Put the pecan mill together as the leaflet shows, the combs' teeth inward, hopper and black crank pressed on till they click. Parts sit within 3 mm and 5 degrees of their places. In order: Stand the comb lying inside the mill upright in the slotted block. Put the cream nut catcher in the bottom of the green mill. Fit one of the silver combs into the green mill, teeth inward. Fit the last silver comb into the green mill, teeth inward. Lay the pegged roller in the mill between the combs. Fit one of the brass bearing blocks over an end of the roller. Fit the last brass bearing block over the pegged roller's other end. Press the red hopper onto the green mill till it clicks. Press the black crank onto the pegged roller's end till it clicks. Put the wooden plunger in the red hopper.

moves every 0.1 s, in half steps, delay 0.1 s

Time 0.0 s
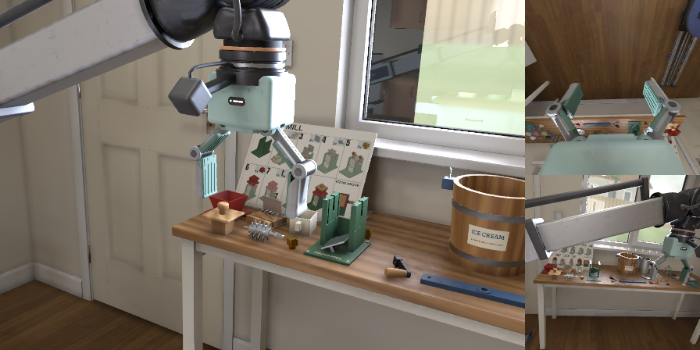C516 R496548375500600500414500551096e475500385

hold
R500496500
R500486500e500486500
R500472500e500472500
R500456500e500456500
R500442500e500442500
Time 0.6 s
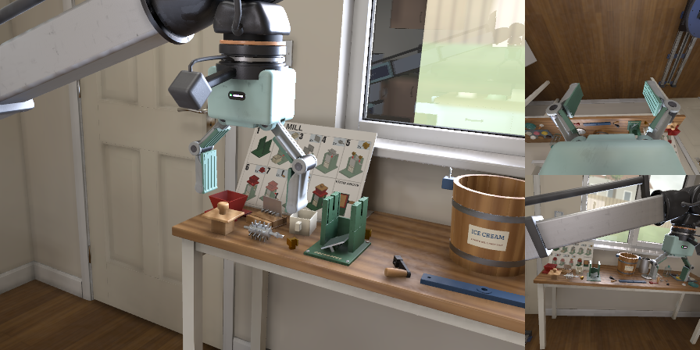C516 R496545375500600500414500551096e475496385

R500434500e500434500
R500434500e500434500
R500440500e500440500
R500444500e500444500
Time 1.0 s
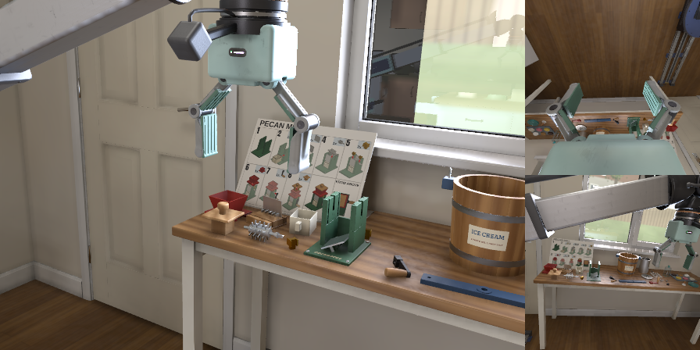C516 R496535375500600500414500551096e475485385

R500444500e500444500
R500444500e500444500
R500444500e500444500
R500446500e500446500
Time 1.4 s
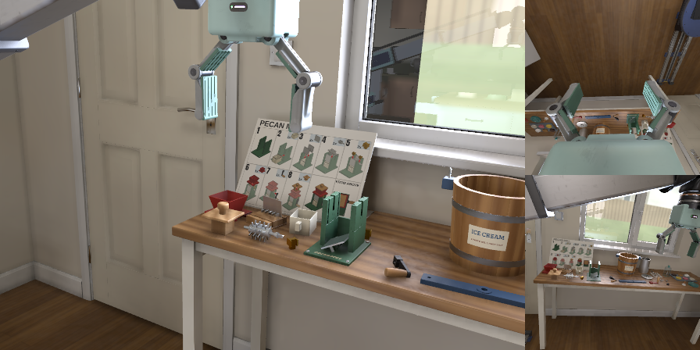C516 R496525375500600500414500551096e475475385

R500446500e500446500
R500446500e500446500
R500450500e500450500
R500458500e500458500
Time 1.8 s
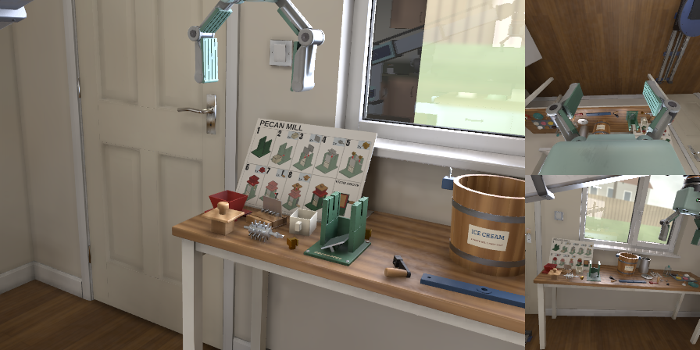C516 R496516375500600500414500551096e475466385

R500474500e500472500
hold
hold
hold
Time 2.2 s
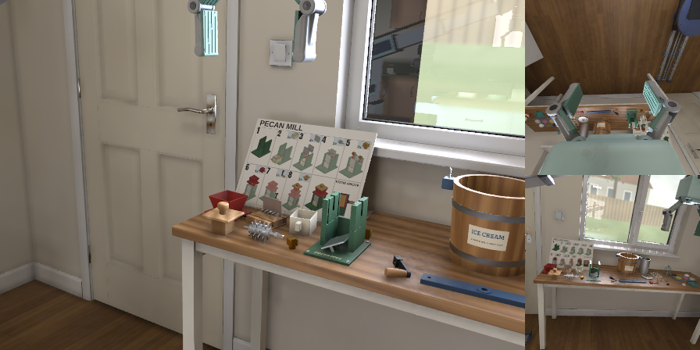C516 R496511375500600500414500551096e475463385

hold
hold
B502500500
B510500501
B521500503
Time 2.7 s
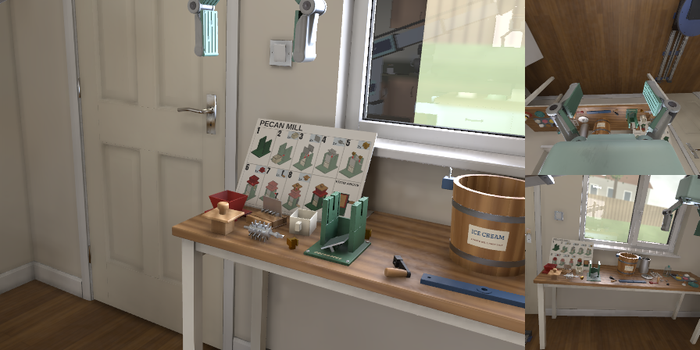C516 R497511375500600500414500551096e476463386

B532500505
B541500506
B549499507
B556499508
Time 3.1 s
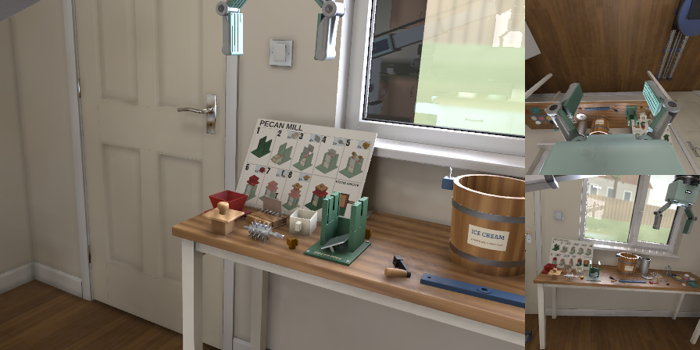C516 R505511391500600500413500550096e486463404

B562499509
B565498510
B567498510
B566497510
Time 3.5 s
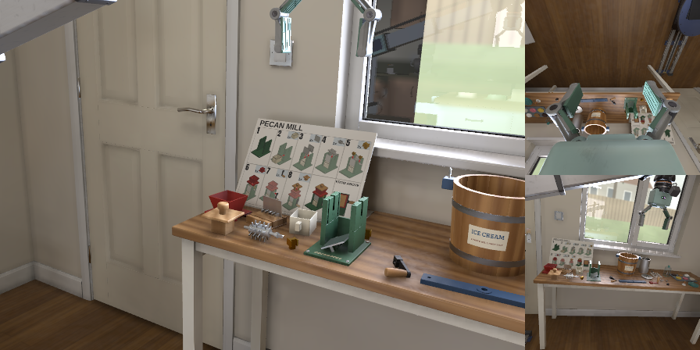C516 R522511421500600500412500547096e502463434

B564496510
B561497509
B556497508
B548496507
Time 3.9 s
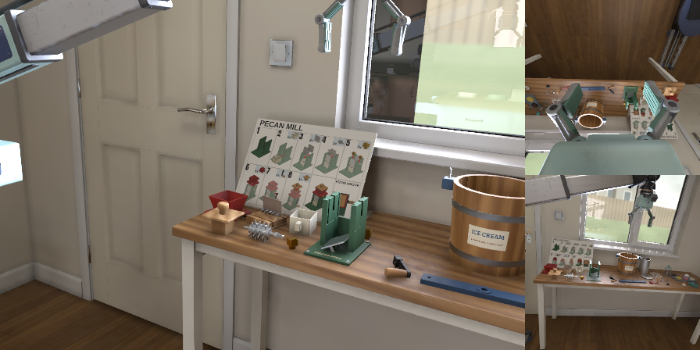C516 R538511451500600500411500545096e518463463

B540496506
B530498505
B520499503
B510499501
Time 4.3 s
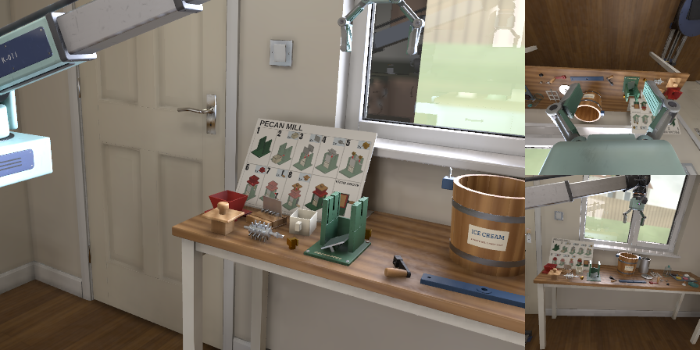C516 R548511469500600500410500543096e526463478

hold
hold
hold
hold
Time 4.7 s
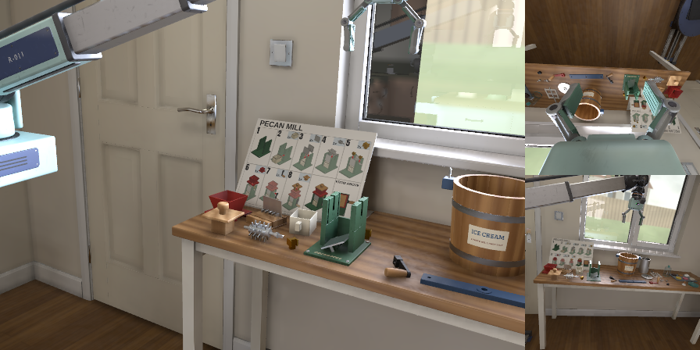C516 R548511470500600500410500543096e526463478

hold
hold
hold
R501510504503508500460
R502520512507518502460
